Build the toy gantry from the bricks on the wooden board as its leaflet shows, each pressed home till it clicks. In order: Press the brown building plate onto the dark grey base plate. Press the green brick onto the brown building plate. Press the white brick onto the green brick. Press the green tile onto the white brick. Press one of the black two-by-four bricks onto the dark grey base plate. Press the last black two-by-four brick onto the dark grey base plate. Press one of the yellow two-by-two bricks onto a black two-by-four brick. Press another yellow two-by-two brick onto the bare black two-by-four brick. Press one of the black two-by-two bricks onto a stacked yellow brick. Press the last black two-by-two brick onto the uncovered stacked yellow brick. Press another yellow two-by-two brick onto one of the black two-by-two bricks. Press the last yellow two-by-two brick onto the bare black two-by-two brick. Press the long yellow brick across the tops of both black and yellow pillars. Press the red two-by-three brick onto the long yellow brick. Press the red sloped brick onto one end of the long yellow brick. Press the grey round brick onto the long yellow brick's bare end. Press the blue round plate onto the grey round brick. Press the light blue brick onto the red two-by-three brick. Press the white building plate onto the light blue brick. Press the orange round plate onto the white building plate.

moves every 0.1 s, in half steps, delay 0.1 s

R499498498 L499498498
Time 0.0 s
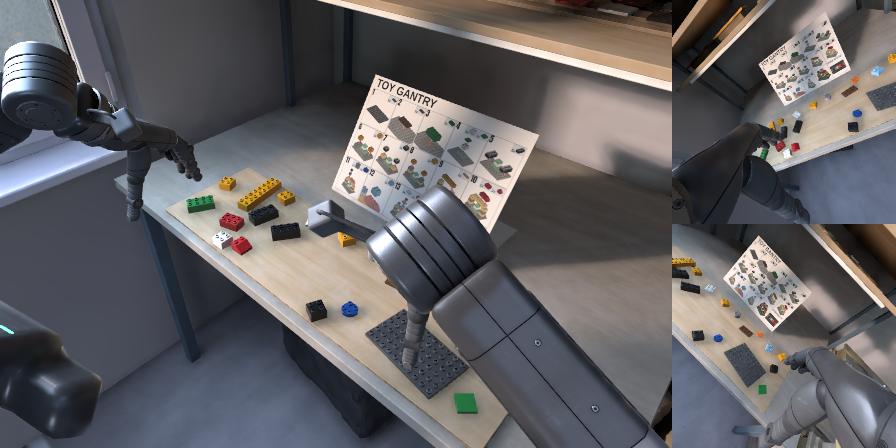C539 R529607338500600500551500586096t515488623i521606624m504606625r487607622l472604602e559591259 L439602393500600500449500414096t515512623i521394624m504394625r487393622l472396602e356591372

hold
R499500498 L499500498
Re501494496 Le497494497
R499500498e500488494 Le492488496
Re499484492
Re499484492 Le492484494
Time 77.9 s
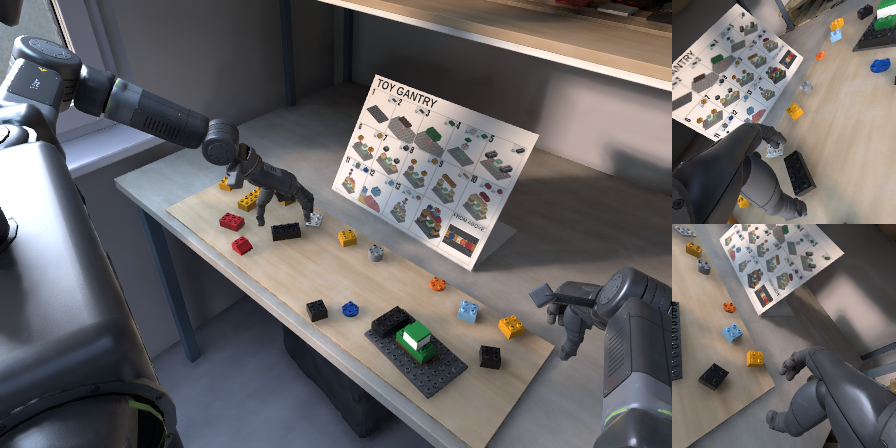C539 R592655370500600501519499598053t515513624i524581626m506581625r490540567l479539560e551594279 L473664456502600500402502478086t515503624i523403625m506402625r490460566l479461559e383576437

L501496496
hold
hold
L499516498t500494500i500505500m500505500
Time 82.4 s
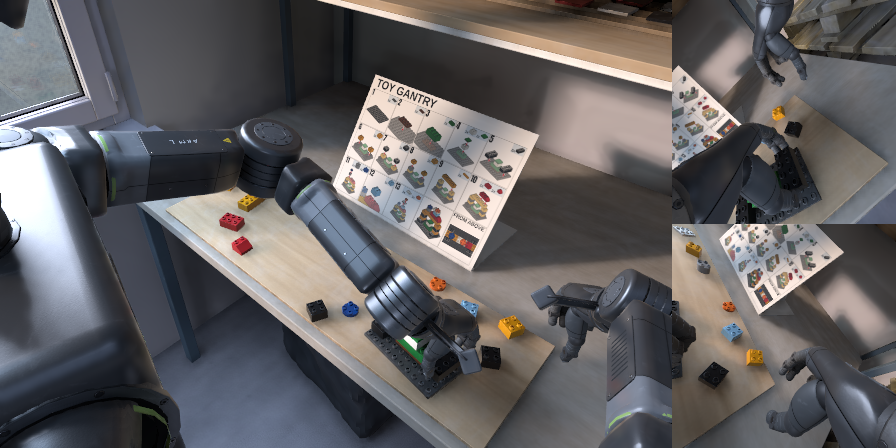C539 R592656370500600501519499598053t515513624i524581626m506581625r490540567l479539560e551594279 L546663364501600501421502439058t515489624i524416625m506416625r490458556l478458551e474596407

hold
hold
hold
L496498501
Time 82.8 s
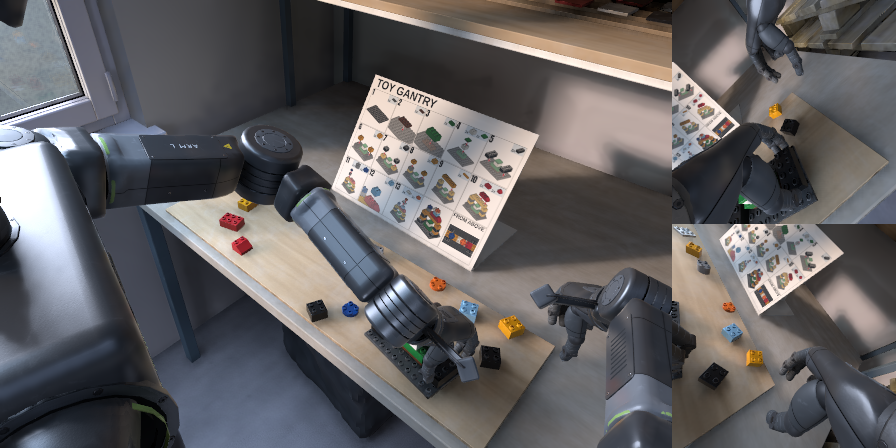C539 R592655370500600501519499598053t515513625i524581626m506581625r490540567l479539560e551594279 L546666364502600501421502439058t515489624i524416625m506416625r490458556l478458551e474599406

hold
L497502503499498503500
L497506503
L497506503499498503500
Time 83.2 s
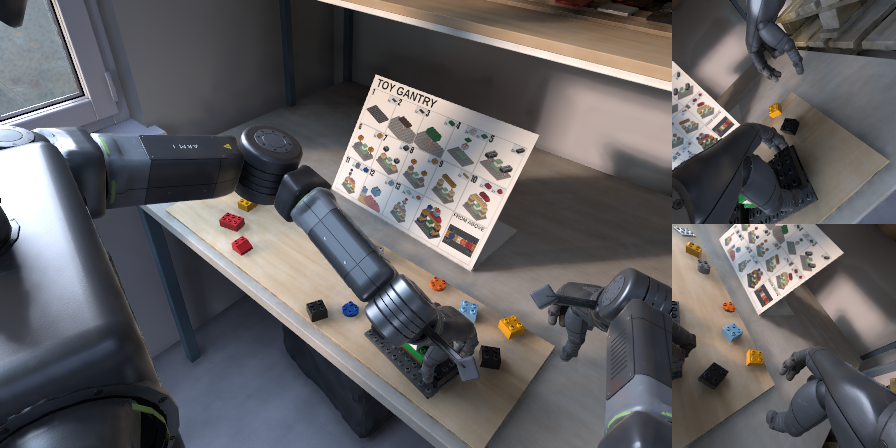C539 R592655370500600501519499598053t515513624i524581626m506581625r490540567l479539560e551594279 L546667364501600501421501439058t515489624i524416625m506416625r490458556l478458551e474599406

L496506501
L498506501
L498506501t503473496r500499500
hold
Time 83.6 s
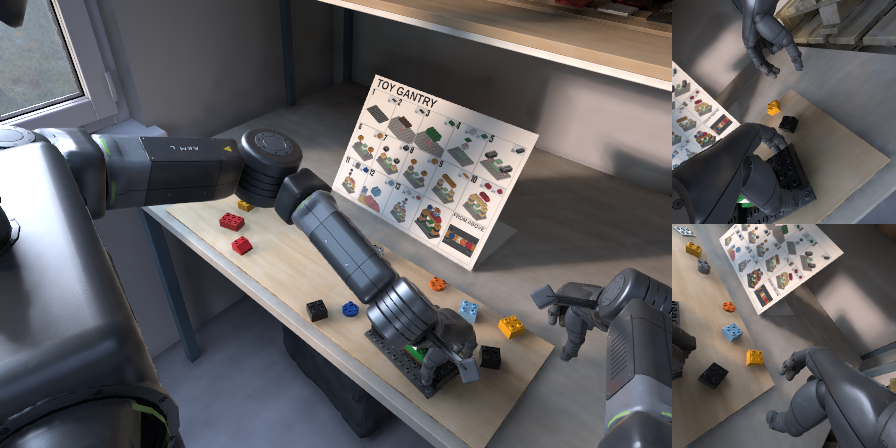C539 R592655370500600501519499598053t515513624i524581626m506581625r490540567l479539560e551594279 L546668364500600500421500438058t514489624i524416625m506416625r490458556l478458551e474600406

hold
Lt504469494i499515498m499515497
L496504501t505457488i498522497m499521495
L496508501t505455487i498523497m499522495
L496512501t505454486i498524496m499523494
L496516501
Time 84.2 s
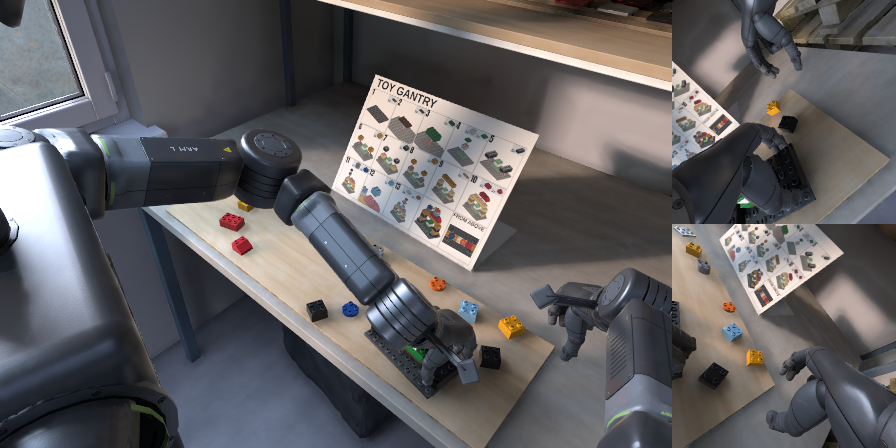C539 R592655370500600501519499598053t515513625i524581626m506581625r490540567l479539560e551594279 L546669364500600500421500439057t515489624i524417625m506416625r490457556l478458551e474600406

L494518502
L494518502
L494522502
L494524502
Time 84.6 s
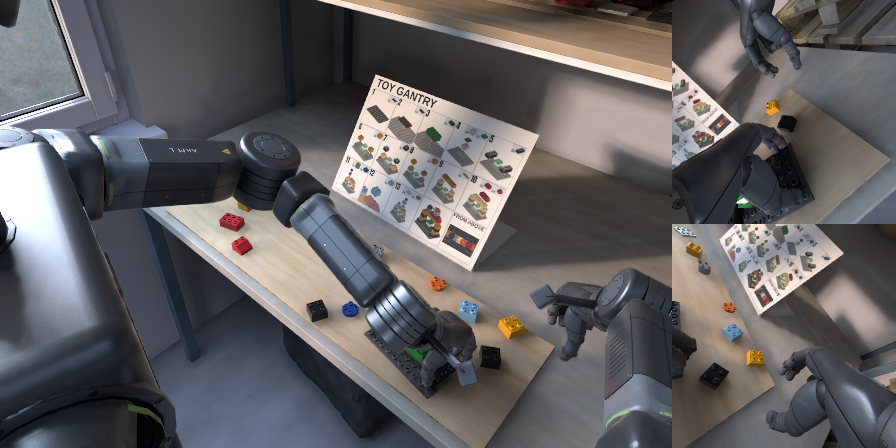C539 R592655370500600501519499598053t515513625i524581626m506581625r490540567l479539560e551594279 L546670364501600500421501439057t514489624i523417625m505417625r490457556l478458551e473601406

L492528503
L492530503
L501500502500500500500
hold
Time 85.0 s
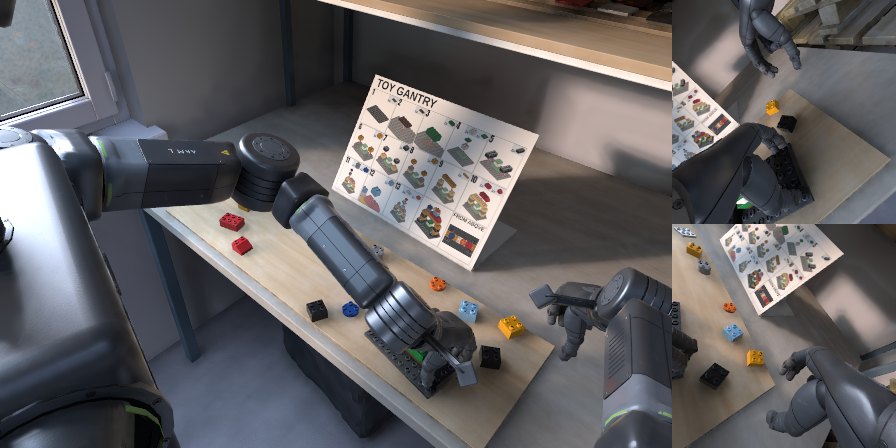C539 R591655370500600501519499598053t515513624i524581626m506581625r490540567l479539560e551594279 L546670364501600500421501439057t514489624i523417625m505417624r490457556l478458551e473601405

hold
L496500499
hold
hold
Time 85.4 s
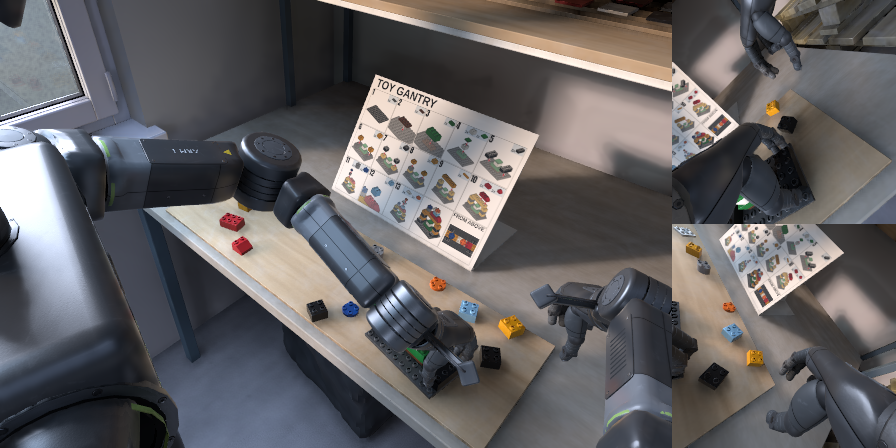C539 R592655370500600501519499598053t515513624i524581626m506581625r490540567l479539560e551594279 L546670365501600501421501439057t515489624i523417625m505417624r490457556l478458551e473601405

Lt504455487i499522496m501521495
Lt501477497i499511499m500510498
Lt500501500i499500500m499500500
L497498499i500499500m499499500
L496496499t500501500i500499500m500499500
L496484499t500501500i500498500m500498500
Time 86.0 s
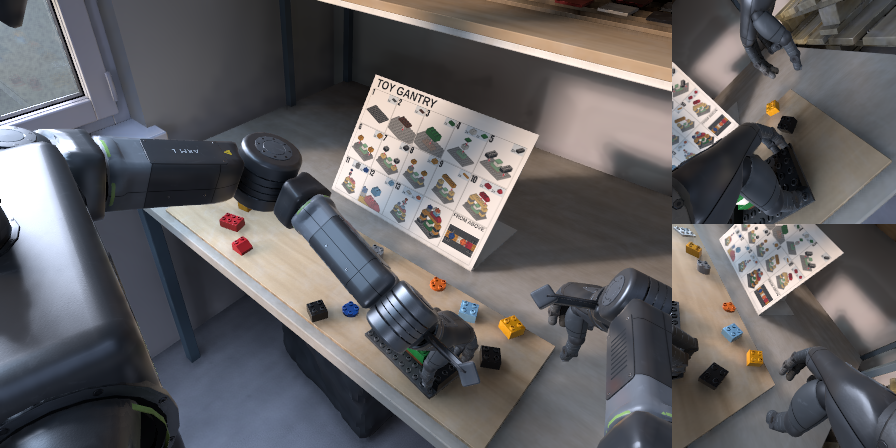C539 R592655370500600501519499598053t515513625i524581626m506581625r490540567l479539560e552594279 L546670364501600501421501439061t515492624i523416625m505416625r490457556l478458551e473601405

L497468503t500502500i500497500m500497500
L494446513t500506499i500494500m500494500r500502504l500501503
L485434526500502500500t500504500i500497500m501496501r500501504e488460534
L472440554500506500500t500501500i501500500m501499501r500503504l501503504e467458558
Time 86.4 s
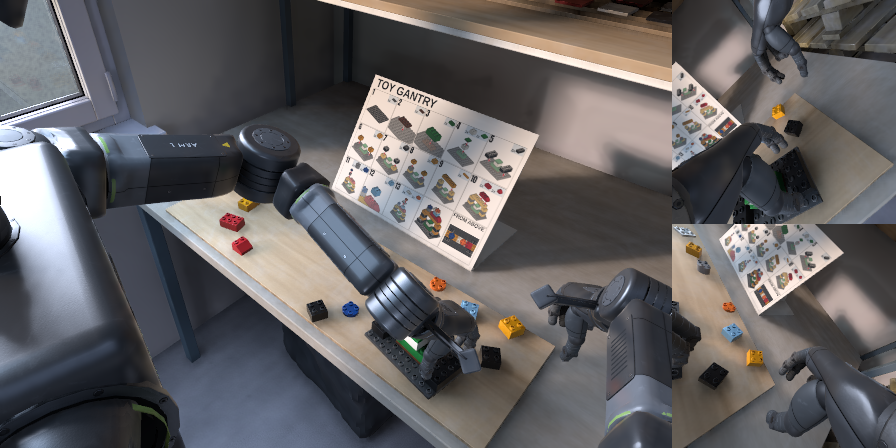C539 R592655370500600501519499598053t515513625i524581626m506581625r490540567l479539560e552594279 L546662366501600501421501439070t515496624i523411625m505411625r490458558l478459553e473599407

L462458582500508500500t501498500m501503500r500501505l501501504e444464573
L453480600500510500500t501497500i500502500r500501505l500500503e427476579
L452492602500510500500r500499503l500500503e421480573
L451500601500512500500r500500502e417484566
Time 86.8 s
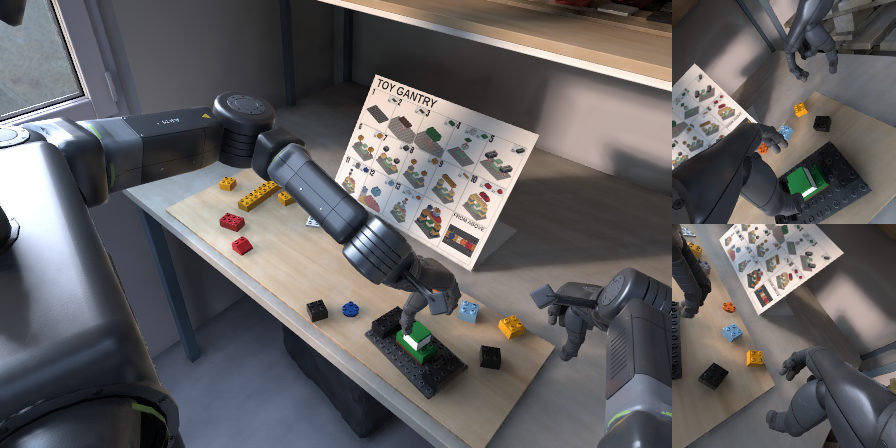C539 R592656370500600501519499598053t515513625i524581626m506581625r490540567l479539560e551594279 L538655382501600501418502443067t515495624i524412625m506413625r490460564l478460557e463592421

L455502599500512500500r500500502l500500502e414486558
L453506600500512500500e411488551
L454506602500512500500e411486544
L454506602500512500500e413484537
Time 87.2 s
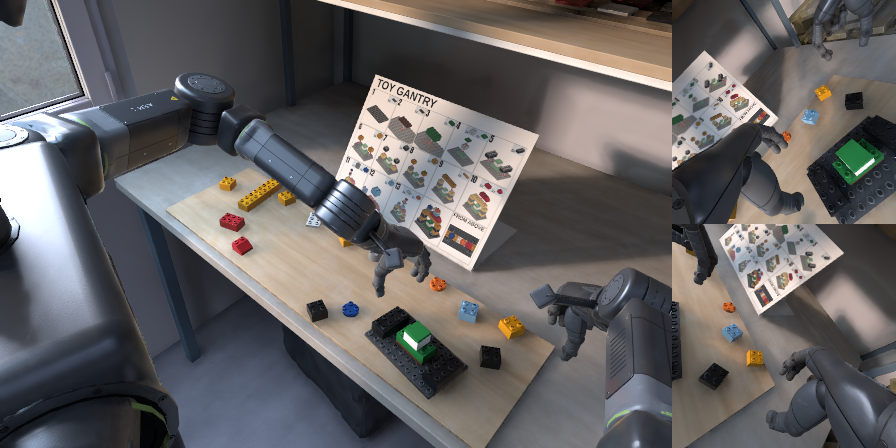C539 R592655370500600501519499598053t515513625i524581626m506581625r490540567l479539560e551594279 L529656403501600501413502451066t515494624i523413625m506413625r490460566l478461559e445589433

L454506602500512500500e417486530
L455506599500512500500e423482523
L454508602500512500500
L454508602500510500500
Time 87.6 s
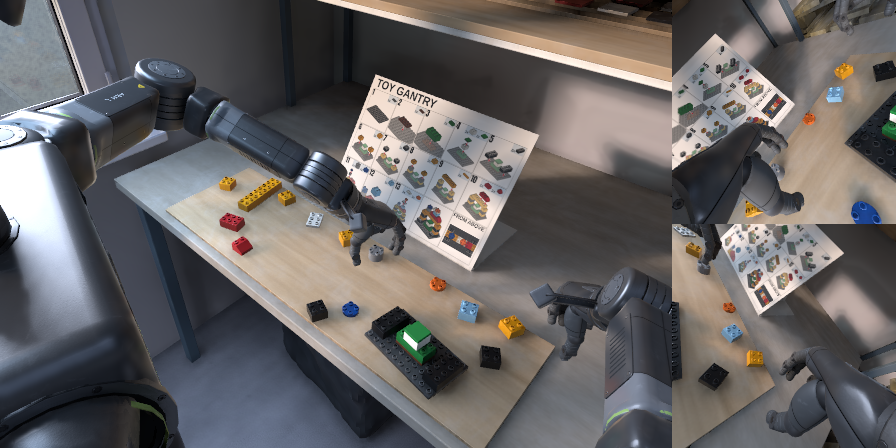C539 R592655370500600501519499598053t515513625i524581626m506581625r490540567l479539560e551594279 L519658426501600500409501459066t515494624i523413625m506413625r490460566l478460559e424584440

L453508600500510500500
L457510592500510500500
L463514584500508500500
L473518559500506500500
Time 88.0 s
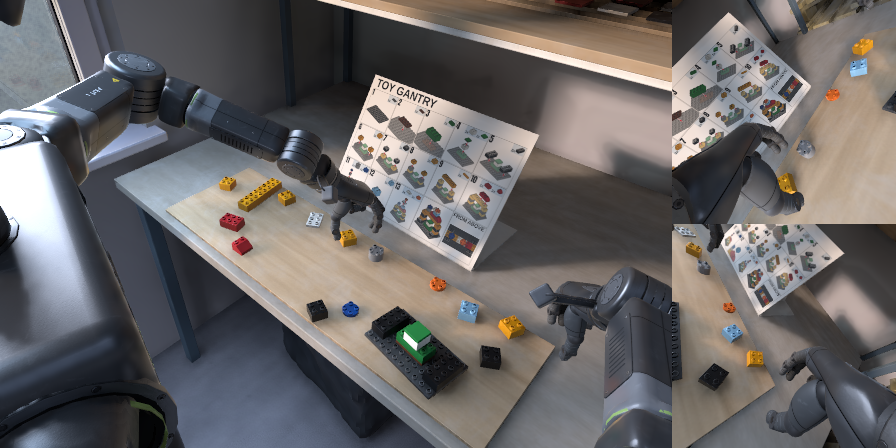C539 R592655370500600501519499598053t515513625i524581626m506581625r490540567l479539560e551594279 L511660443501600500406501465066t515494624i523413625m506413625r490460566l478460559e415583442

L483518537e494500500
L492512515502502499500e500498500
hold
hold
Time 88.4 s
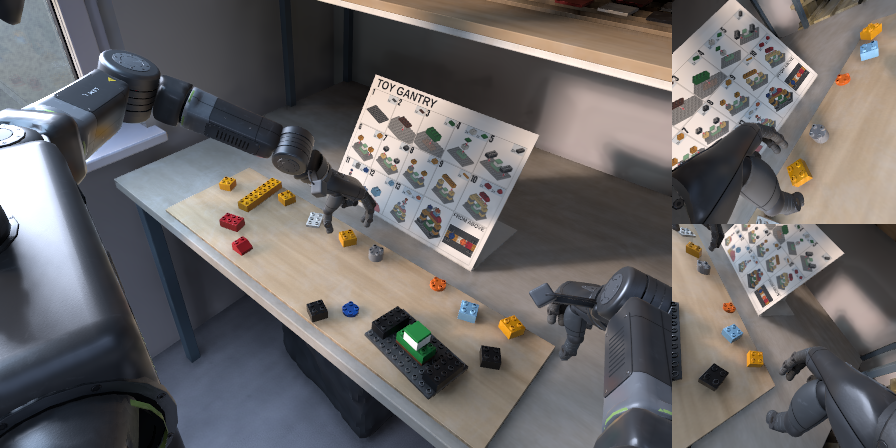C539 R592655370500600501519499598053t515513624i524581626m506581625r490540567l479539560e551594279 L508664451502600500406502467066t515494624i523413625m506413625r490460566l478460559e412583442

hold
hold
Lt500494500i500506500m500505500
L499500496
Lt500494500i500506500m500505500
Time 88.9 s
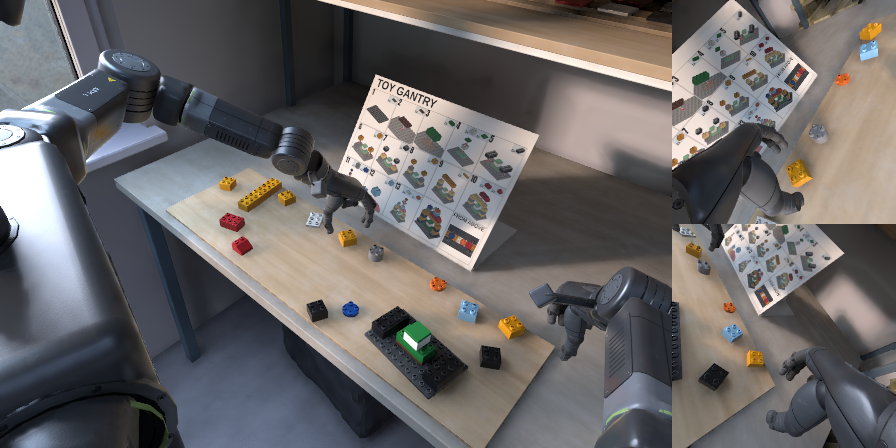C539 R592655370500600501519499598053t515513625i524581626m506581625r490540567l479539560e551594279 L508664451502600500406502467064t515493624i523414625m506414625r490460566l478460559e413583442

L498502494t500495500i500505500m500505500
L499514496t500495500i500505500m500505500
L499526496i500505500m500504500
L499528498t499496500i500505500m500504500
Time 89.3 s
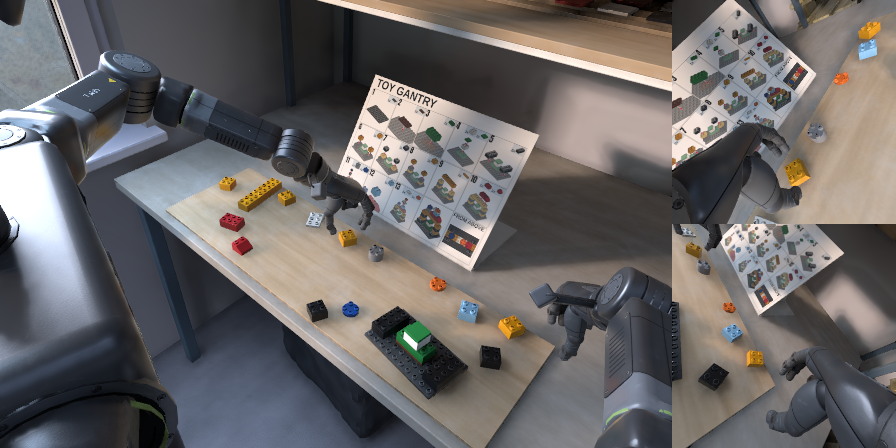C539 R592655370500600501519499598053t515513625i524581626m506581625r490540567l479539560e551594279 L508665450502600500406502467050t516486624i523422625m506421625r490460566l478460559e413583442

L499522498t499496500i500504500m500504500
L499512498t500496500i500504500m500504500
Lt500496500i500504500m500504500
Lt500496500i500504500m500504500
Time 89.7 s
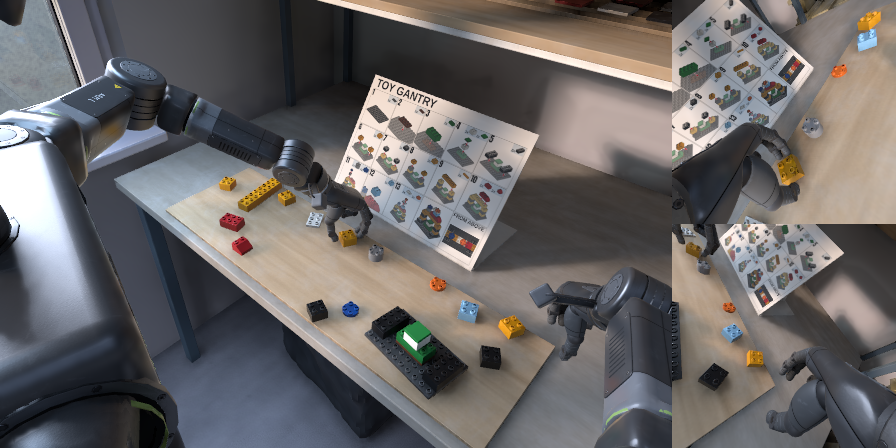C539 R592655370500600501519499598053t515513625i524581626m506581625r490540567l479539560e551594279 L508671450501600500406501467040t515481624i523427625m506426625r490460566l478460559e414586441

Lt500496500i500504500m500504500
Lt500496500i500504500m500504500
Lt500496500i500504500m500504500
Lt500499500i500502500m500504500
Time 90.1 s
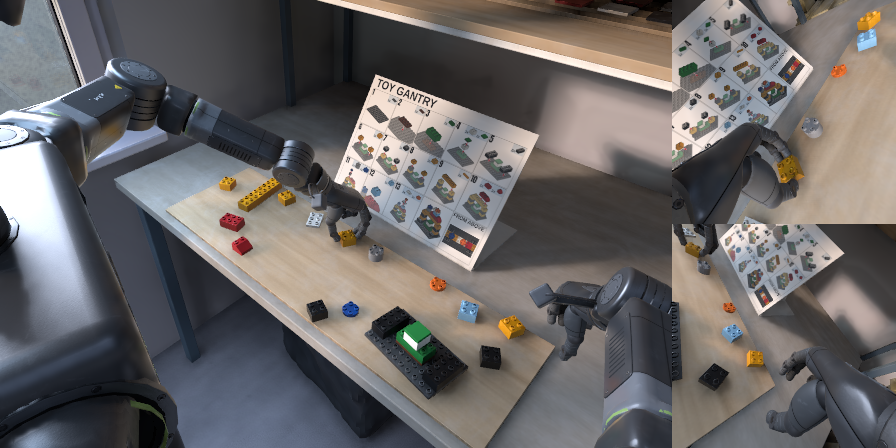C539 R592655370500600501519499598053t515513625i524581626m506581625r490540567l479539560e551594279 L508671450502600500406502467031t515477624i523432625m506431625r490460566l478460559e414586441

Li500501500m500499500
Lt501491498i500504499m500503499r500500499l501500499
Lt502481495i499508497m500507497r500500497l501500497
Lt502476493i499512497m500511496
L499490496r500500497
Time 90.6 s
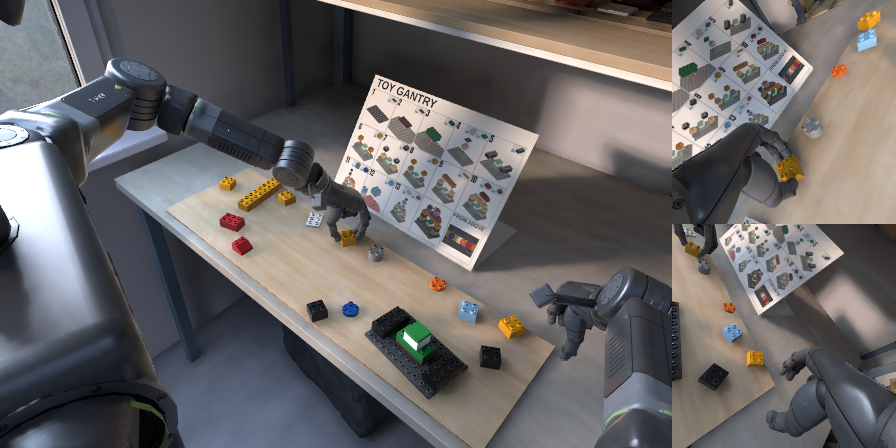C539 R592655370500600501519499598053t515513625i524581626m506581625r490540567l479539560e551594279 L508671450502600500406502467027t515475624i524433625m506432625r490460565l479460558e414586441

L499476496i498512497m500511496r500500497l500500498
L504462482500498500500l501500498
L513452456500494500500t502477493r500500497l501499498
L521454425500490500500r500500497l500499498e519490500
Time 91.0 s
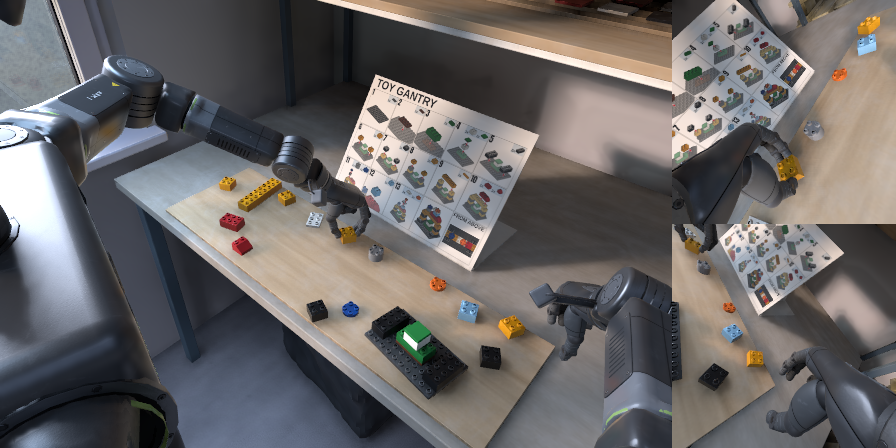C539 R592655370500600501519499598053t515513624i524581626m506581625r490540567l479539560e551594279 L508667449502600500406502467026t515474624i523434625m507433625r490460561l479460555e413585441

L527462404500488500500
L533474390500486500500r500499497l500500498
L534480387500482500500
L534484387500482500500l500499498
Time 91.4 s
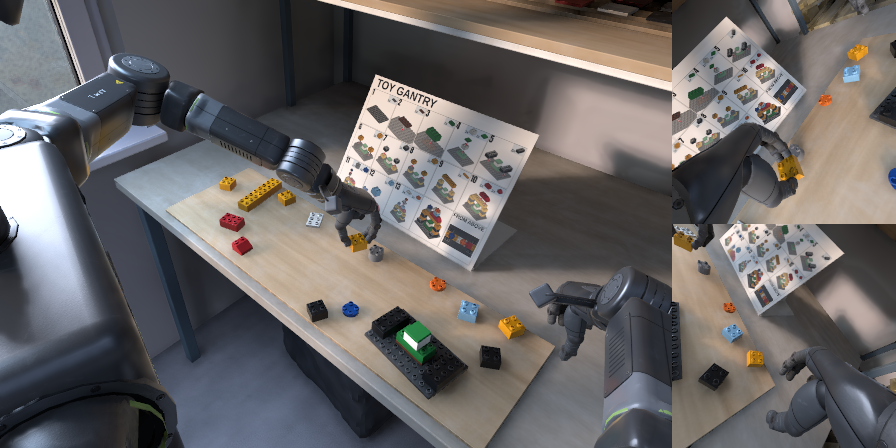C539 R592655370500600501519499598053t515513625i524581626m506581625r490540567l479539560e551594279 L513659432502600500409502459026t515474624i523433625m507433625r491460559l479459553e418584441

L532486388500482500500r499499499e582514481
L532490386500482500500e590516474
L532492388500482500500e594518466
L530498395500486500500r500499499e590524459
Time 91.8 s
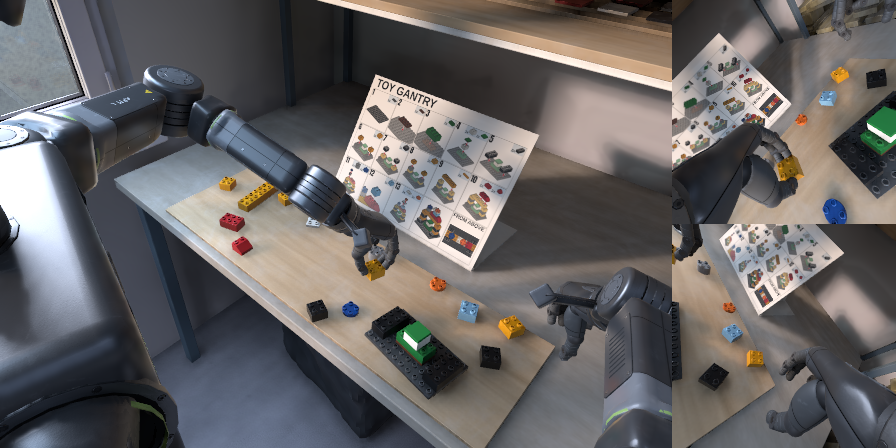C539 R592655370500600501519499598053t515513625i524581626m506581625r490540567l479539560e552594279 L521657406502600501416502446026t515474624i523433625m507433625r490458557l478458551e438589436

L526506409500488500500e579524459
L518516435500492500500
L508524468500496500500
L501522491500498500500
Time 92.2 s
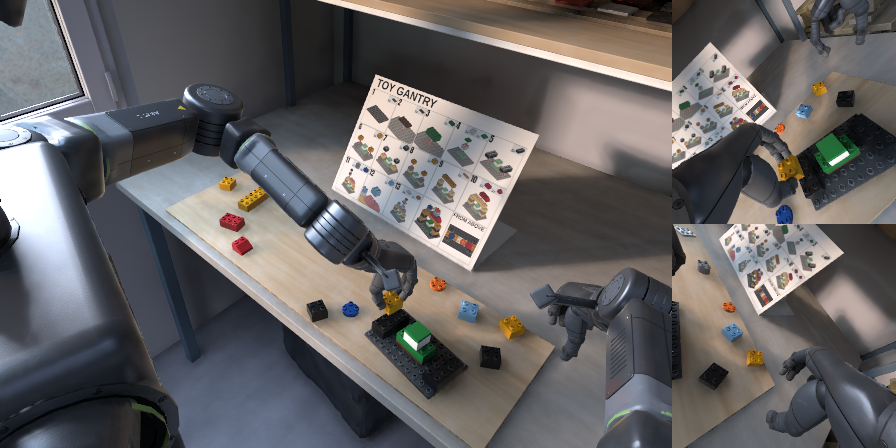C539 R592656370500600501519499598053t515513624i524581626m506581625r490540567l479539560e551594279 L526658391502600501420502440026t515474624i523433625m507433625r490458556l478458551e449593430

L496512501
hold
hold
hold
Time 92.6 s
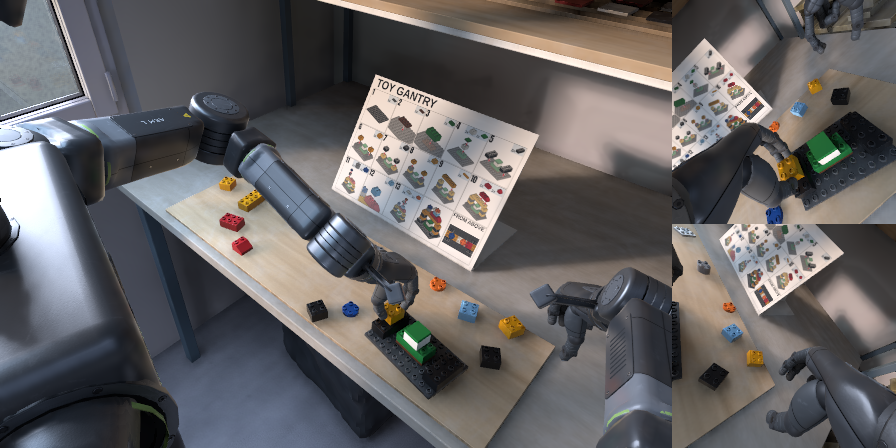C539 R592655370500600501519499598053t515513625i524581626m506581625r490540567l479539560e552594279 L526662390502600501420502440026t515474624i523433625m507433625r490458556l478458551e450595429

hold
hold
L498498501
L499498503
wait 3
L497498499499498498500
L497500499499494498500
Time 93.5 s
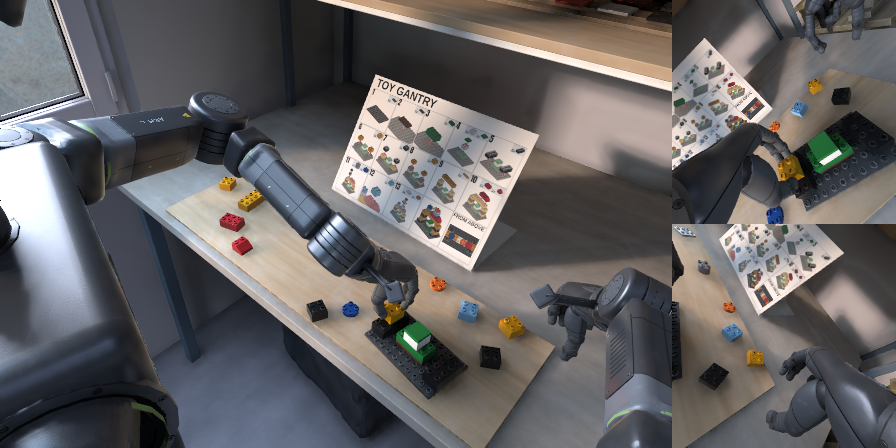C539 R592655370500600501519499598053t515513625i524581626m506581625r490540567l479539560e551594279 L527662390502600501420502440026t515474624i523433625m507433625r490458556l478458551e450595429

L496504499499494498500
L497504499
L497506499
L497508499
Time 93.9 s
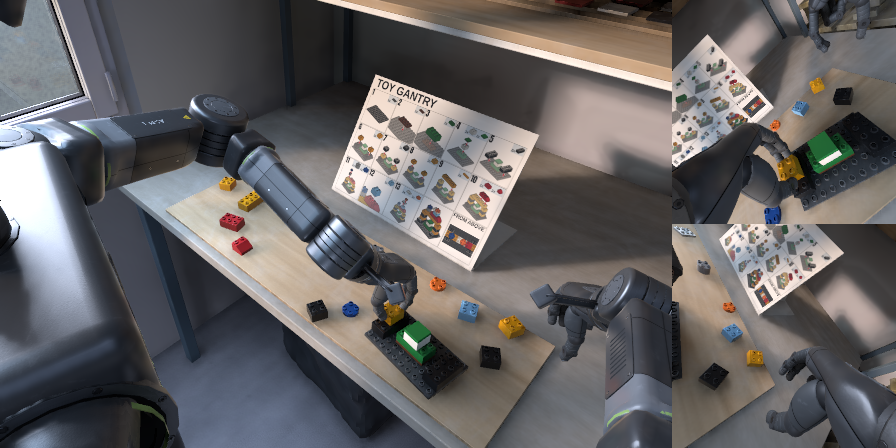C539 R592655370500600501519499598053t515513625i524581626m506581625r490540567l479539560e551594279 L526662390503600500422502437026t515474624i523433625m507433625r490458556l478458551e450596429

L497510499
L496510499
L496512499
L496514499
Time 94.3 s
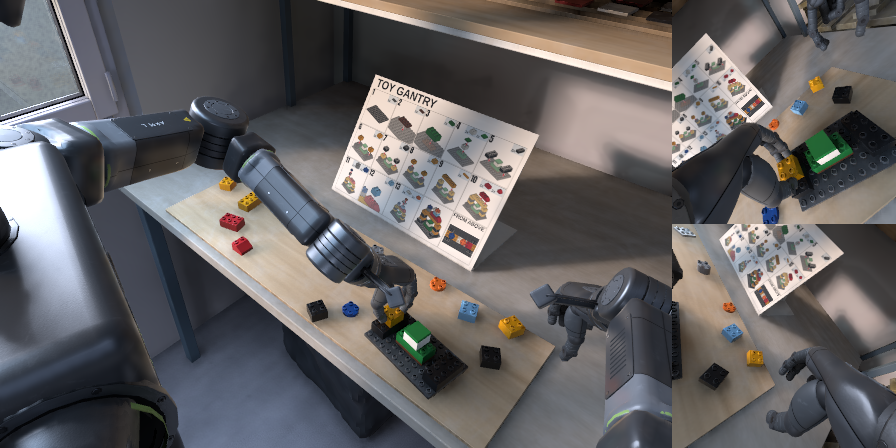C539 R592655370500600501519499598053t515513625i524581626m506581625r490540567l479539560e551594279 L526664390503600501422503437026t515474624i523433625m507433624r490458556l478458551e450597428

L496516499
L496518499
L496520499
L498498501500500500500
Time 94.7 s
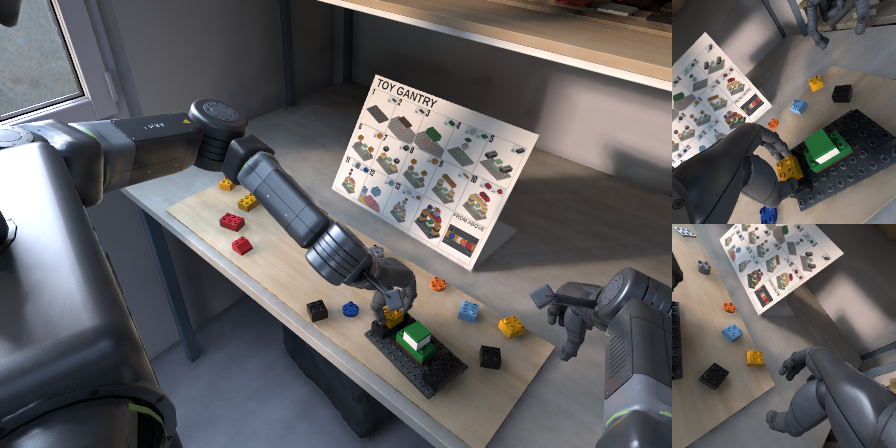C539 R592655370500600501519499598053t515513625i524581626m506581625r490540567l479539560e551594279 L526665390504600501422503437026t515474624i523434625m507433624r490458556l478458551e450598428

hold
L498500501500500500500
hold
hold
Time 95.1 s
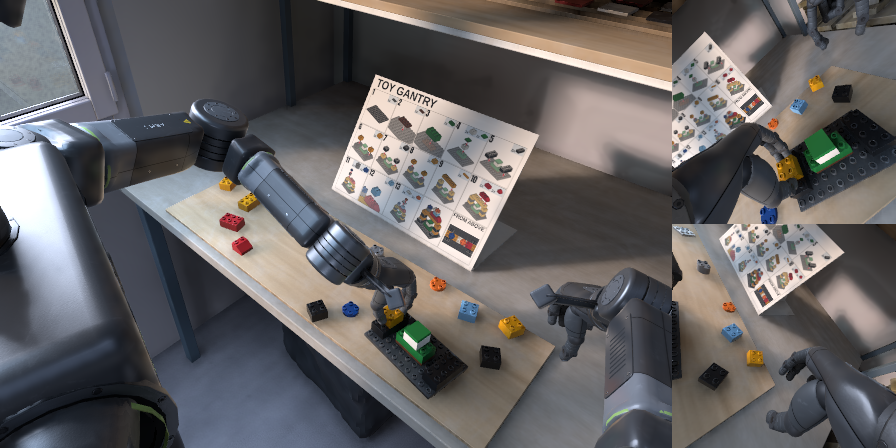C539 R592656370500600501519499598053t515513624i524581626m506581625r490540567l479539560e551594279 L526665390503600500422503437026t515475624i523434625m507433624r490458556l478458551e450598428

L497500499
L496500499t502484496i500508498m499507498
Lt500495499i500502499m500502499
L496498499t500501500i500499500m500499500
Lt500501500i499499500m500499500
L497492499t500502500i499499500m500499500
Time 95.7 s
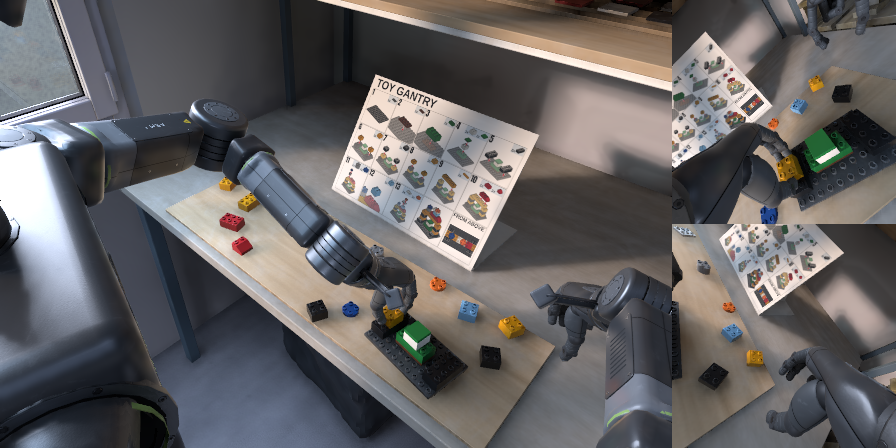C539 R592655370500600501519499598053t515513625i524581626m506581625r490540567l479539560e551594279 L526665390503600500422503437028t515475624i523432625m507432625r490458556l478458551e450598428

L497480499t500502500i500498500m500498500
L496466506t500506500i500493500m500494500r500501502l500501501
L485460524t500511500i501488500m500489500r500501504
L472462547t500509500l500502505
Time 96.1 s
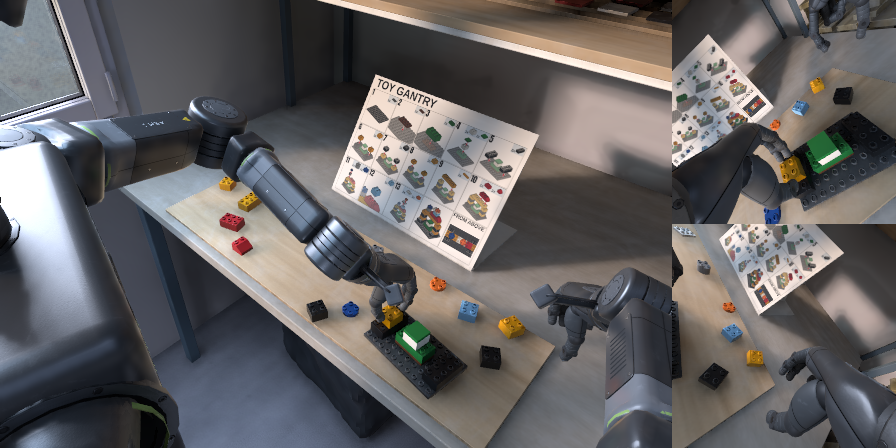C539 R592655370500600501519499598053t515513624i524581626m506581625r490540567l479539560e552594279 L526662390503600500422503437034t515478624i523429625m507429625r490458556l478459551e449597429

L455474574499500503500r500501506e431468540
L446486592e415470541
L443496599r500501505l501500502e406476535
L441502600500502500500r500500502l501500502e400482529
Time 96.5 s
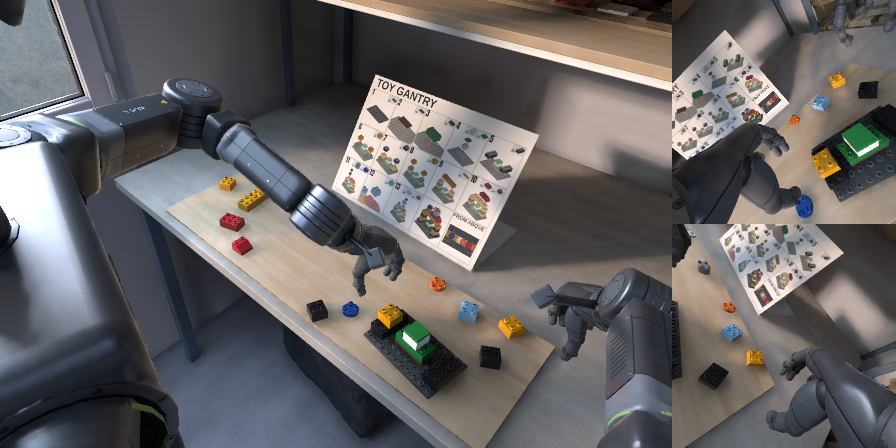C539 R592655370500600501519499598053t515513625i524581626m506581625r490540567l479539560e551594279 L517656406502600500422502437053t515487624i524419625m507420625r490460563l478461556e431590438

L442502597r500500502e404482522
L442504597l500500502e408480516
L444502599l500500502e415480510
L443502599e419480504
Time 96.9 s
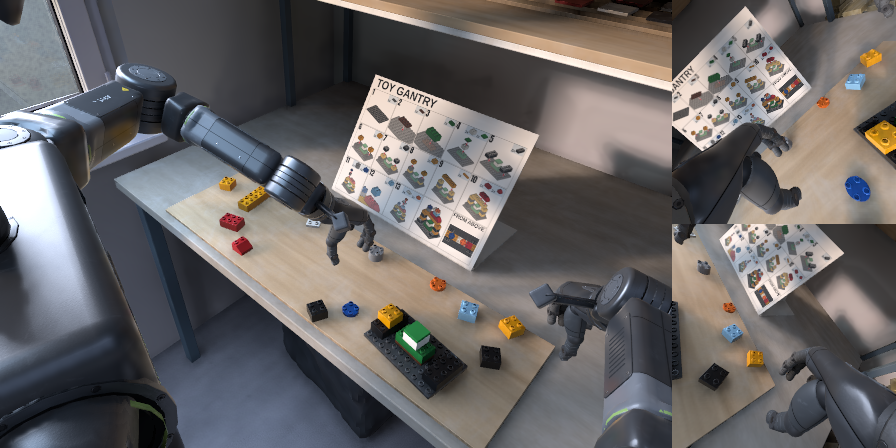C539 R592656370500600501519499598053t515513625i524581626m506581625r490540567l479539560e551594279 L507657424502600500422502438053t515487624i524419625m507419625r490460566l479461558e417587441

L444502597501502502500
L444502599
L444502597
L444502597
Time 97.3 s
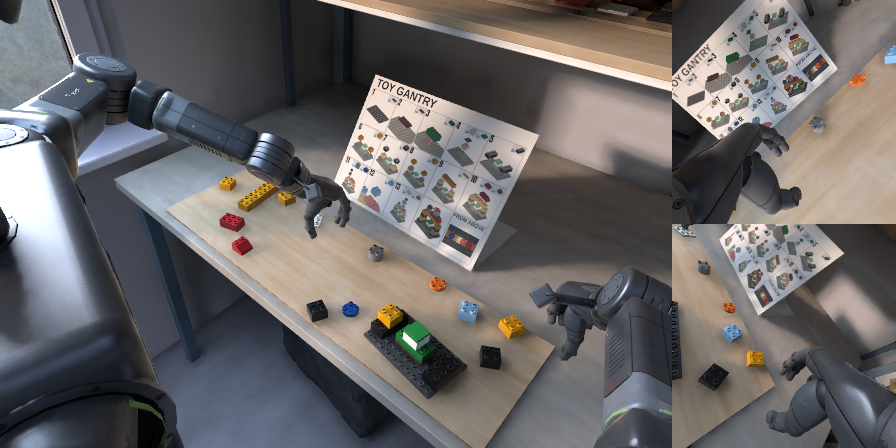C539 R592655370500600501519499598053t515513625i524581626m506581625r490540567l479539560e551594279 L494658447501600500421501439053t515487624i524419625m507419625r490460566l479461560e398583441

L444502597
L444502597500502500500
L444502597
L446504596
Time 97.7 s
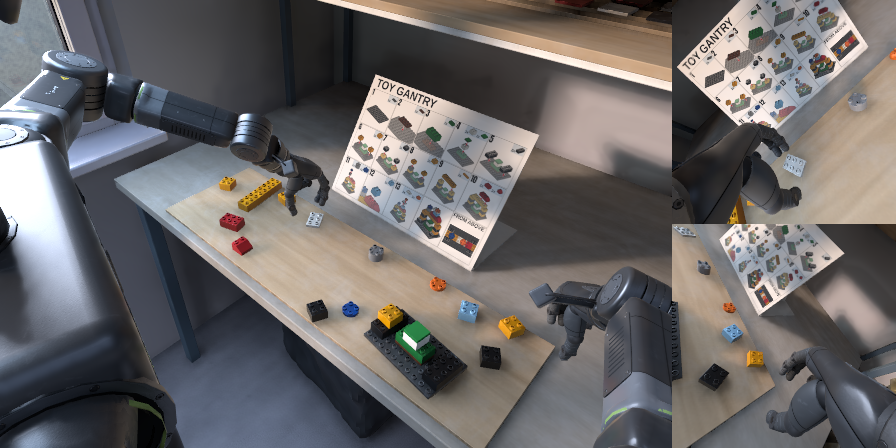C539 R592655370500600501519499598053t515513625i524581626m506581625r490540567l479539560e551594279 L484659464501600500421501439053t515487624i524419625m507419625r490460566l479461560e391582440

L448508589e491492499
L453512581
L467514558503500501500
L478516535
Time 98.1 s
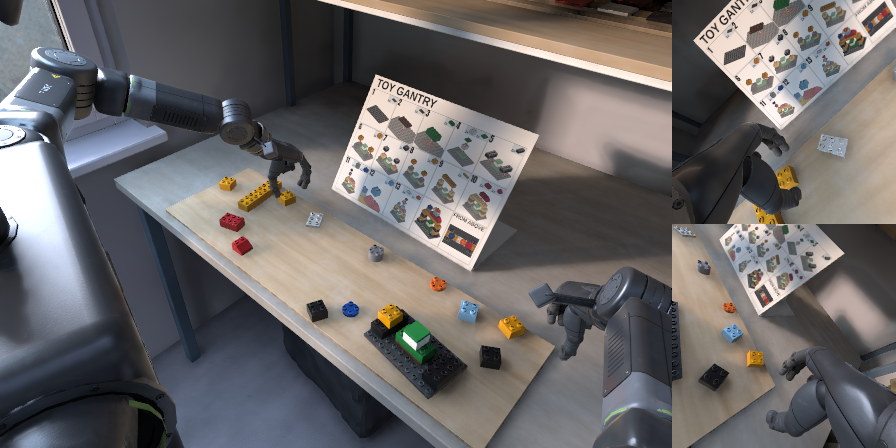C539 R591655370500600501519499598053t515513625i524581626m506581625r490540567l479539560e551594279 L473661483501600499420501439053t515487624i524419625m507419625r490460566l479461560e388580439

L490510514
hold
hold
hold
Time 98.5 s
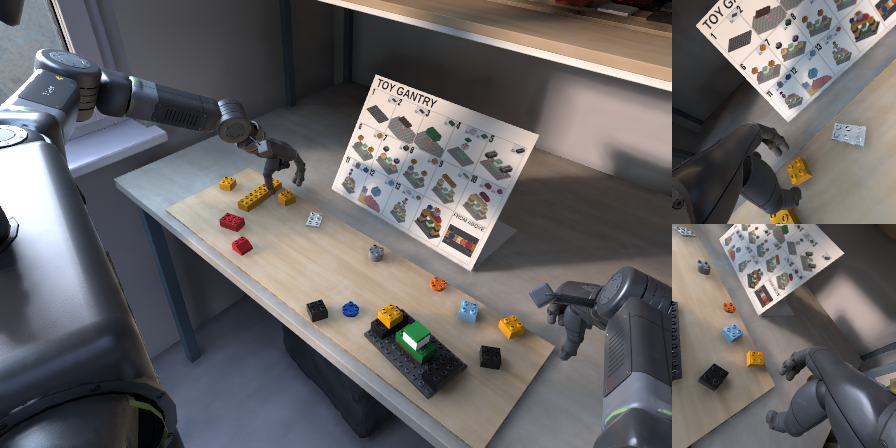C539 R592655370500600501519499598053t515513625i524581626m506581625r490540567l479539560e551594279 L470664488501600500420501439053t515487624i524419625m507419625r490460566l479461560e389581439

hold
hold
L502496493
hold
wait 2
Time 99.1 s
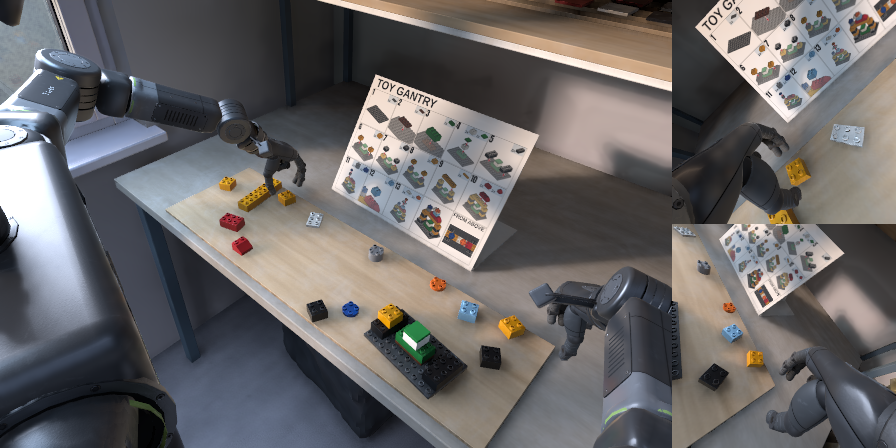C539 R592655370500600501519499598053t515513625i524581626m506581625r490540567l479539560e551594279 L470664488501600500420501439053t515487624i524419625m507419625r490460566l479461560e389581439

L501516497500502500500t500496500i500503500m499503500
L501532497t500494500i500505500m499504500
L501536497i500505500m500504500
L499524498t500496500i500505500m500504500
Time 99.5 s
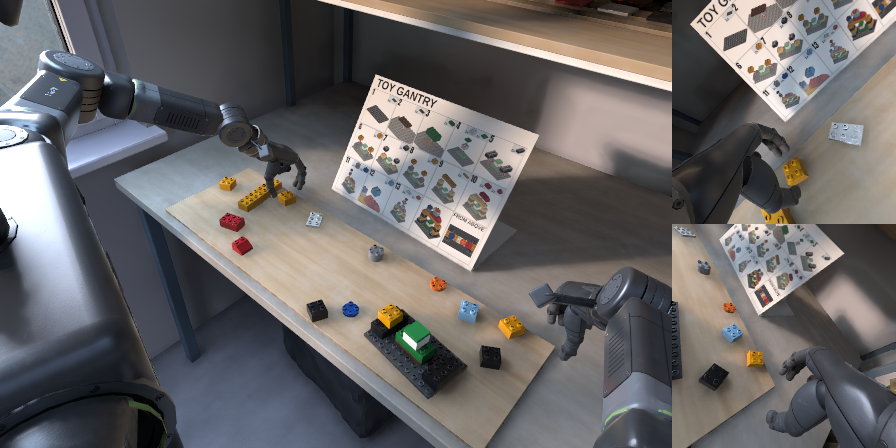C539 R592655370500600501519499598053t515513625i524581626m506581625r490540567l479539560e551594279 L471668488500600500420500440046t515483624i524422625m506422625r490460566l479461560e391583439

L499510498t500497500i500505500m500504500
Lt500497500i500505500m500504500
Lt500497500i500505500m500504500
Lt500497500i500505500m500504500
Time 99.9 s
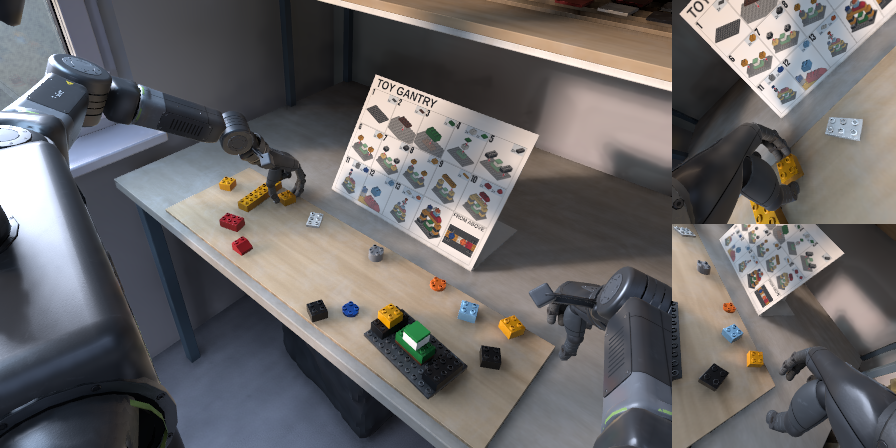C539 R592655370500600501519499598053t515513625i524581626m506581625r490540567l479539560e551594279 L471671488500600500420500440038t515480624i524428625m506427625r490460566l479461560e392584440

Lt500496500i500505500m500504500
Li500505500m500504500
Lt500496500i500505500m500504500
L499498496t500501500i500500499m500504500
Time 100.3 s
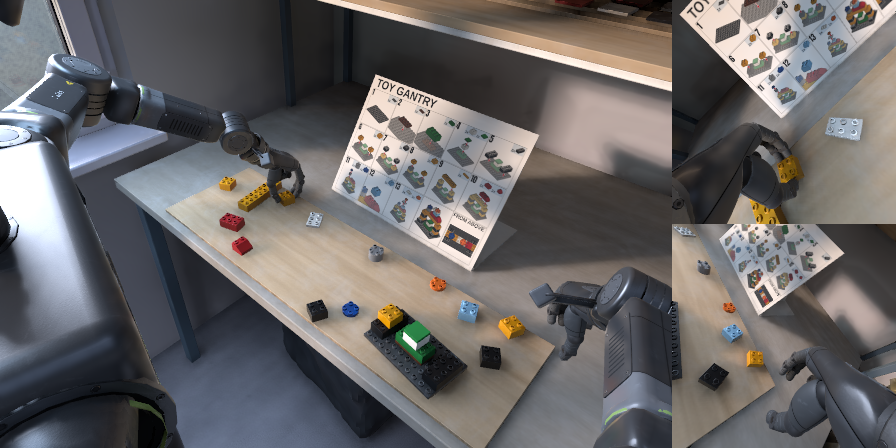C539 R592655370500600501519499598053t515513625i524581626m506581625r490540567l479539560e551594279 L471671488501600500420500440030t515477624i524433626m506432625r490460566l479461560e392584440

Lt500496499i500503499m500501500
Lt501487497i499507498m500504498r500500498l500500498
Lt502477494i499511497m500508497r500500497
Lt502475493i498513496m500510496l501500497
L499494498r500500497
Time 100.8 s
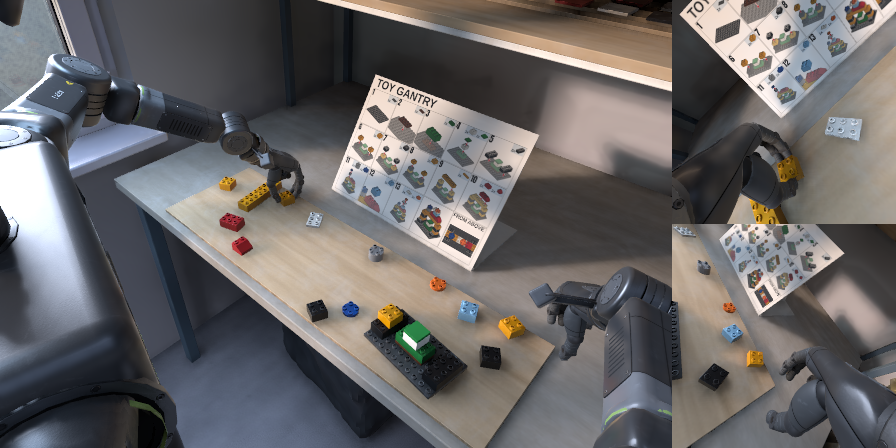C539 R592655370500600501519499598053t515513625i524581626m506581625r490540567l479539560e551594279 L471671488501600500420501440027t515475624i524434625m506433625r490460564l478461558e392584440

L503482495m499510496r500500497l501499498
L506468487500502500500t503477493l500500498
L521462461500508500500r500500497l500500498
L535464435500518500500
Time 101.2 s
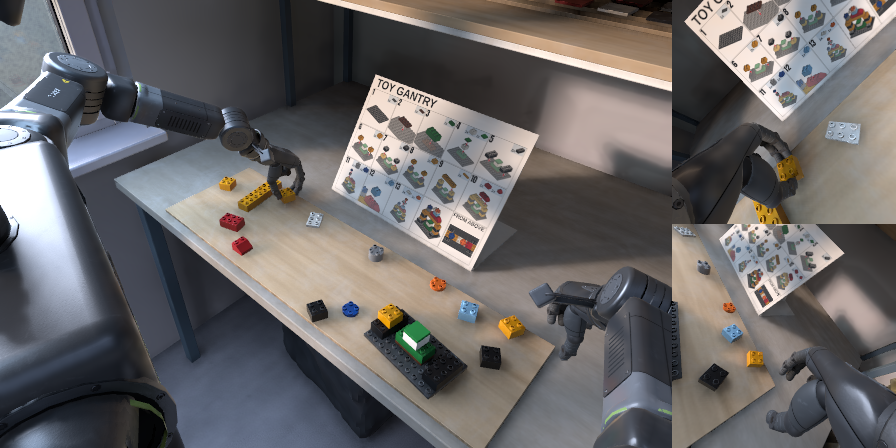C539 R592655370500600501519499598053t515513625i524581626m506581625r490540567l479539560e551594279 L472666485501600500419500442026t515475624i524434625m506433625r490460560l479460555e390582439

L549470414500526500500r500499497l500499498
L555476406500530500500e516492505
L559480398500532500500
L560482396500534500500r499499498l500499498
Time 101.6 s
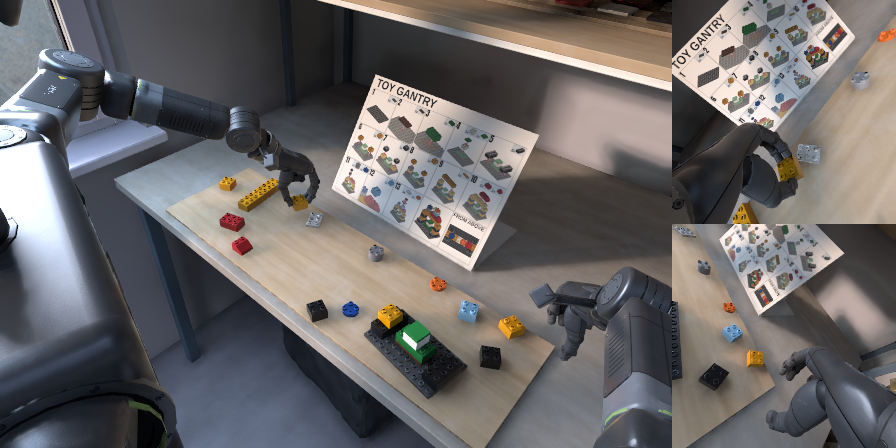C539 R592655370500600501519499598053t515513625i524581626m506581625r490540567l479539560e551594279 L482662470500600500410500456026t515475624i524434625m506433625r490459558l479459553e390581439

L560484396500536500500
L559484398500536500500
L559484398498538501500r500498499
L557486399498538501500e555496507
